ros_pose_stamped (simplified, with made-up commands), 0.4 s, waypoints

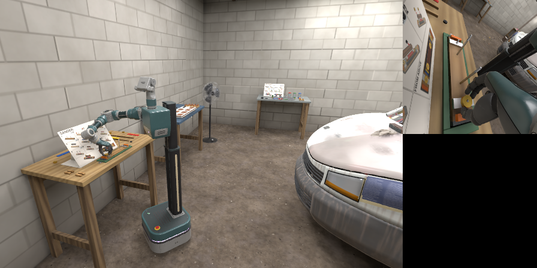R 403 -170 46, -1 0 -100, -99 -12 1, 27, tips 15 26 125, 24 69 125, 6 67 125, -10 41 65, -21 39 59. Base. Camera 595 1578 768, -50 -80 -33, -85 53 0
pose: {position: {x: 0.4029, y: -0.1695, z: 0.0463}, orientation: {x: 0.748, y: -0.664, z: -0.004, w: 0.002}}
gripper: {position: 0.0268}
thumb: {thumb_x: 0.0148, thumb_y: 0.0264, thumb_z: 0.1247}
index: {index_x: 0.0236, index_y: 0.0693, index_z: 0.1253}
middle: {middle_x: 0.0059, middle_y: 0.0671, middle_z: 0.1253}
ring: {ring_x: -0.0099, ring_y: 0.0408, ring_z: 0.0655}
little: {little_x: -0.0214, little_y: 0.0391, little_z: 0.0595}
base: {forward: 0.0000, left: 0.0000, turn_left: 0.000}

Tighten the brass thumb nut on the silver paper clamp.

pose: {position: {x: 0.4027, y: -0.1679, z: 0.0472}, orientation: {x: 0.745, y: -0.667, z: -0.005, w: -0.003}}
gripper: {position: 0.0064}
thumb: {thumb_x: 0.0148, thumb_y: 0.0282, thumb_z: 0.1238}
index: {index_x: 0.0236, index_y: 0.0627, index_z: 0.1258}
middle: {middle_x: 0.0069, middle_y: 0.0646, middle_z: 0.1256}
ring: {ring_x: -0.0100, ring_y: 0.0404, ring_z: 0.0648}
little: {little_x: -0.0213, little_y: 0.0394, little_z: 0.0599}
